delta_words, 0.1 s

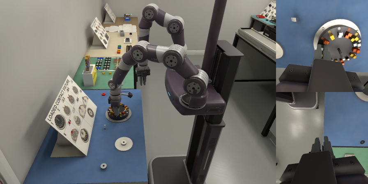R 35 756 1230, 0 100 0, -97 0 -24, 14. L -134 817 969, -1 100 1, 7 0 100, 7. Base. Camera 877, 0 56 83, 100 0 0

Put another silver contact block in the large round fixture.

R right 0 tipaway 0 L right 0 close 7 B500500500
